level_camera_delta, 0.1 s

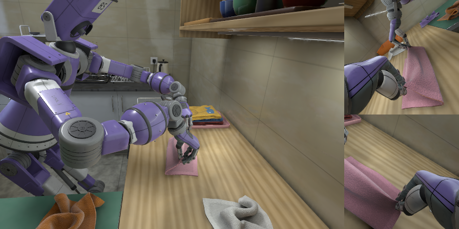R 61 451 655, -19 98 8, 98 19 8, 0, tips 16 37 124, 22 51 126, 5 48 125, -12 47 122. L 71 448 878, 9 98 -18, -28 19 94, 0, tips 14 -40 124, 22 -54 126, 7 -50 125, -13 -47 122. Base. Camera 528, 1 38 92, 100 -4 0

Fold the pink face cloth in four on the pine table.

R514516499498503506500t505540478i495472485m500488493r500500500 L515517500500508508500t507461477i497525487m498511493r500500500 B500500500
